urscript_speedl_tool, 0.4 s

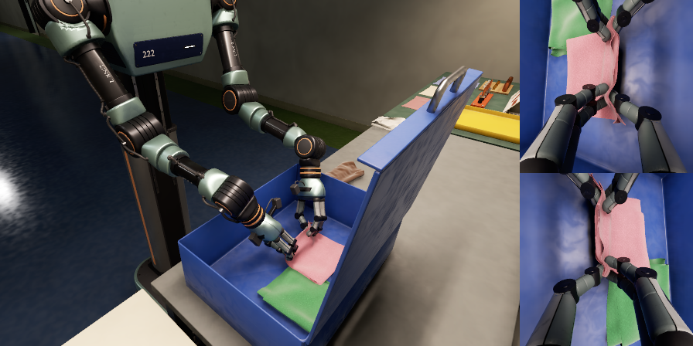R 73 597 559, 56 83 8, 69 -41 -60, 0, tips 0 -6 146, 12 5 147, -12 5 147. L 143 596 638, -1 82 -57, -68 41 60, 0, tips 0 9 146, 12 -5 146, -12 -4 147. Base. Camera 1458, 0 54 84, 100 0 0

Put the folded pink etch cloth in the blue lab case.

speedl(in_tool([0.001, 0.001, -0.002, 0.01, 0.02, 0.01]), a=5) # right
rq_move(136) # right
set_thumb([0.000, -0.128, 0.026]) # right
set_index([0.000, 0.118, 0.018]) # right
set_middle([0.000, 0.113, 0.018]) # right
speedl(in_tool([0.000, -0.002, -0.001, -0.01, 0.02, -0.01]), a=5) # left
rq_move(134) # left
set_thumb([0.000, 0.125, 0.027]) # left
set_index([0.000, -0.110, 0.016]) # left
set_middle([0.000, -0.117, 0.016]) # left
set_base([0.000, 0.000, 0.000])
